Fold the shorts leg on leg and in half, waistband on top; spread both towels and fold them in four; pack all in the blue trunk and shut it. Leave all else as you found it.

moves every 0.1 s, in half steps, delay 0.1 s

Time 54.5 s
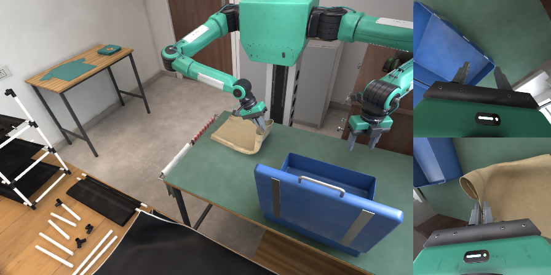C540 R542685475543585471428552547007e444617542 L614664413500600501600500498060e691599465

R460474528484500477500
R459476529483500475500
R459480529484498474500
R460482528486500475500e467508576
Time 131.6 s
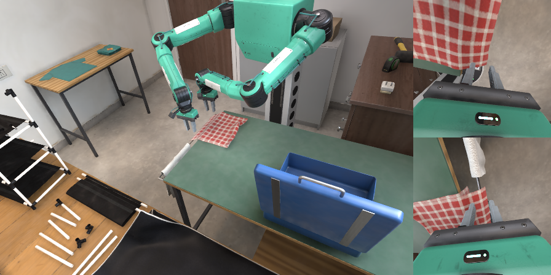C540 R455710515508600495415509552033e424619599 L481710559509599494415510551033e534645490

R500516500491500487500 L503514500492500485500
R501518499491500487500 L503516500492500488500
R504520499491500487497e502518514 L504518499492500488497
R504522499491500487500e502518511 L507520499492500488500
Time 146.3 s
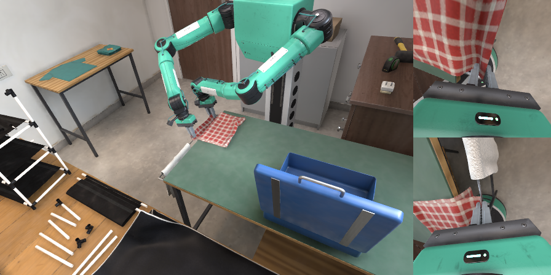C540 R457721514527595484419531549002e426628605 L483722559527595485419531550015e531649501

L501490504
L500492503
L500492500
hold
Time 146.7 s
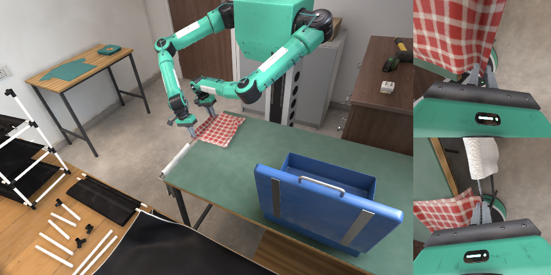C540 R457721514527595484419531549002e426628605 L482720559527595484419531549015e530648501

hold
L501498501500500500485
hold
hold
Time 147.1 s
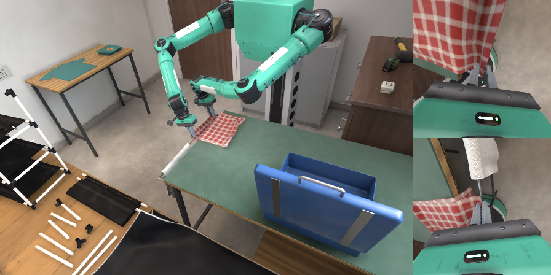C540 R457721514527595484419531549002e426628605 L482719559527595484419531549007e530647501

hold
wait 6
R503490500501500501500 L504490499501500501500
R503480500503500503500 L504480499501500504500
R506470497503500506500 L506470497503500506500
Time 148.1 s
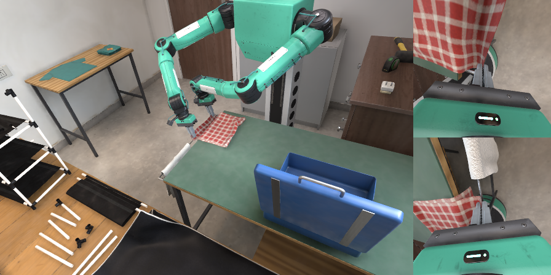C540 R457720514527595484419531549002e425628605 L482719559527595485419531550002e530647501

R507462496504500507500 L507462496504500507500e504484472
R509450495504500507500 L510452493505500509500e505478463
R512442495505500509500 L513444494505500512500
R513438491507500510500 L516440491507500510500
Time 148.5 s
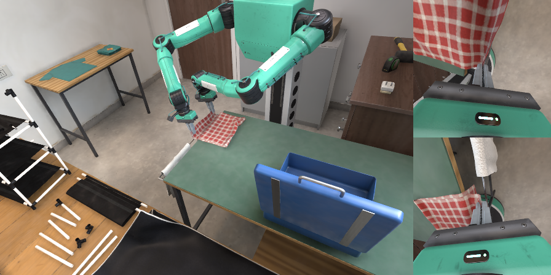C540 R458713513522597487417526550002e424623604 L483711558522597487417525550002e531644494

R518436487507500510500 L522440488505500509500
R523438484507500507500 L526438484504500507500
R528438483505500506500 L529440482504500507500
R531438480504500507500e505464463 L532440479504500507500
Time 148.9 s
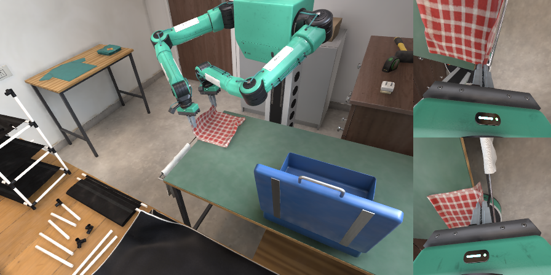C540 R461700511516598491416518551002e424616599 L487698556514599491416517551002e534640485

R532440479504500507500e508464458 L534442478505498506500
R536442478504498507500e509464457 L535444476505498506500
R536444478504498507500e511468458 L537446475504500507500
R537442475505500506500e515472454 L537442475504500507500e523462454
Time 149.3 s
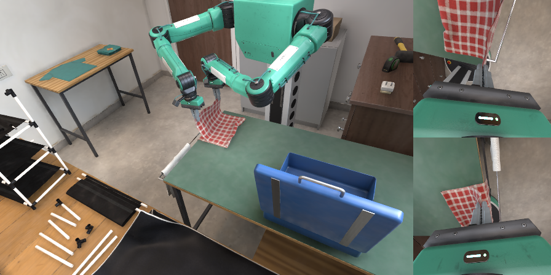C540 R467687506510599494415512551002e425608592 L494686551509599495415511551002e540636475

R537442475505502506500 L537444475504500504500e519436450
R537444475504502507500 L535444473503502503500e521440454
R535446476 L537446475503502503500
R534446475503500503500 L537446475503502503500
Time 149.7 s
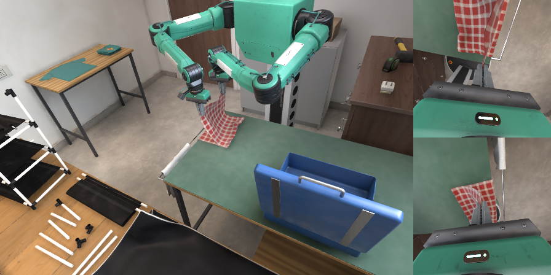C540 R474675501506600497415506552002e428601582 L502674545505600497415506552002e544625465

R537444472503502503500 L537448472503502503500
R537444472503502503500 L538448471e532444460
R537446472503502503500 L538448471501502504500e535430458
R537450472501502504500 L537450472
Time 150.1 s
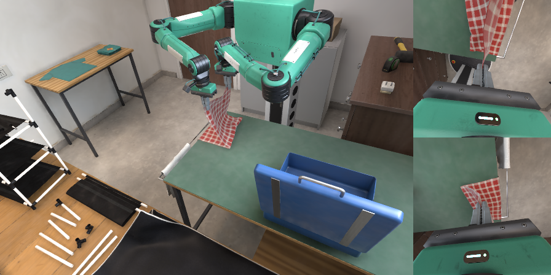C540 R481664495503600499415503553002e432595574 L509663539503600499415503553002e551618458

R534454475 L535456473501502501500
R528462477501502501500 L529462476501502501500
R522468483501502501500 L524470481
R518476487 L518476487501500501500
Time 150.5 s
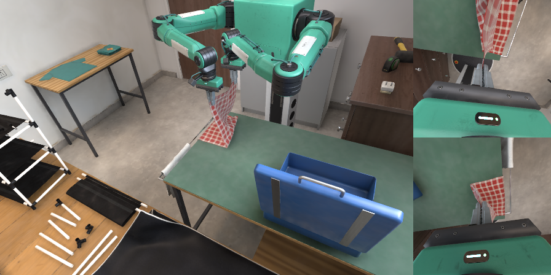C540 R488654489501600500416501554002e437590567 L517654533500600500416500555002e558610451

R513482491 L515482492
hold
R503496500
hold
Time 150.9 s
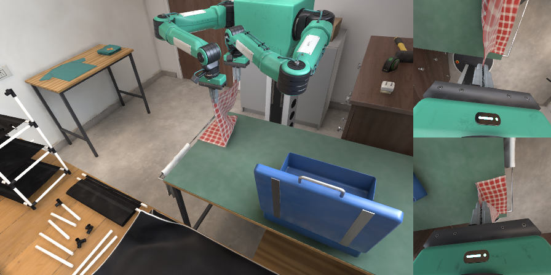C540 R491650487501600500416501555002e439588564 L519650530500600500416499555002e562608449

R500498503501500501500
L501498501
hold
hold
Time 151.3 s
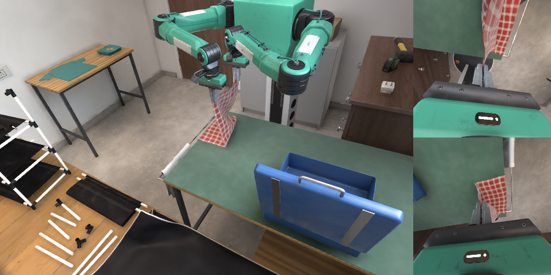C540 R491650487500600501416500555002e439588563 L519650530500600500416500555002e562608449

hold
hold
R501498501
R501494501e501494499 L501494501e504496499
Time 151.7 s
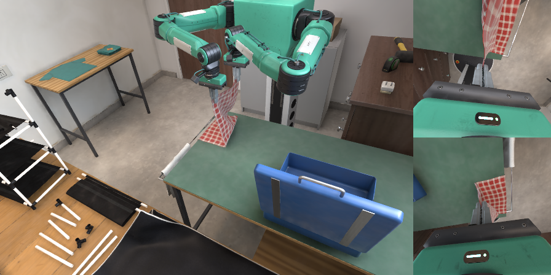C540 R491650487500600501416500555002e439588563 L519650530500600500416500555002e562608449

R501486501e501484499 L501486501e504488499
R501474501e500476500 L501476501e504478499
R503464503e500468500 L501464501e503466497
R501454501e500462500 L501454501e501460499
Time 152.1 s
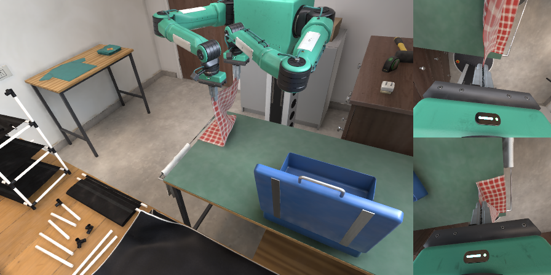C540 R491647487500600501416500554002e439585563 L519646530500600500416500555002e562605449

R501448501e500458500 L503448503e501456499
R501450501e500458500 L503450503e501456499
R501458501e500462500 L501458501e501462499
R501466501e500470500 L500468503e504470499
